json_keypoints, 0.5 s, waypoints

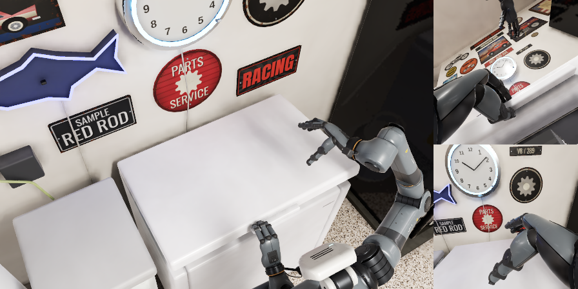R 440 -230 605, 44 56 -70, 88 -42 23, 96, tips 17 -13 122, 29 106 123, 6 107 125, -18 107 121. L 399 -77 272, 96 -15 -22, -22 2 -98, 17, tips 17 -21 125, 24 -53 122, 6 -57 123, -14 -57 120. Camera -89 385 1599, 53 -30 -80, -49 -87 0
{"right": {"points": [386.4, -297.1, 688.7, 388.7, -205.8, 591.7, 490.8, -254.1, 617.9], "thumb": [16.8, -12.7, 121.9], "index": [29.1, 106.0, 123.5], "middle": [5.6, 107.0, 124.6], "ring": [-18.0, 106.8, 121.1]}, "left": {"points": [283.7, -58.7, 298.5, 395.3, -76.9, 254.1, 403.4, -77.7, 290.6], "thumb": [17.1, -21.2, 124.6], "index": [24.1, -52.8, 122.4], "middle": [5.6, -57.5, 122.9], "ring": [-13.5, -57.3, 120.3]}}

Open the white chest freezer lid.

{"right": {"points": [387.0, -297.0, 688.0, 389.2, -205.7, 590.9, 491.4, -254.0, 617.1]}, "left": {"points": [316.7, -52.3, 437.7, 424.2, -75.2, 388.4, 430.7, -76.3, 407.3], "thumb": [18.3, -44.6, 119.2], "index": [24.3, -51.4, 121.2], "middle": [5.6, -57.6, 122.9], "ring": [-13.8, -57.0, 120.2]}}
